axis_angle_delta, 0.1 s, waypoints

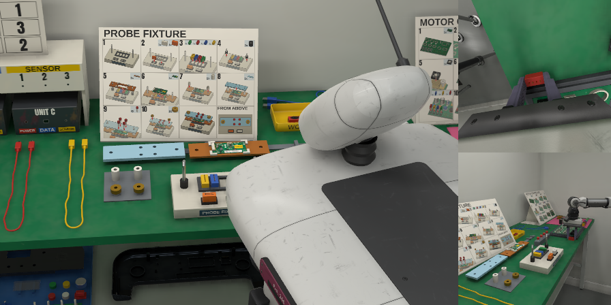R 545 -298 21, 0 0 -100, 97 -26 0, 35. Camera -642 568 1205, 74 -32 -60, -37 -93 3

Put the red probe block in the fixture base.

position: 0.0 0.0 1.5; gripper: 2.7
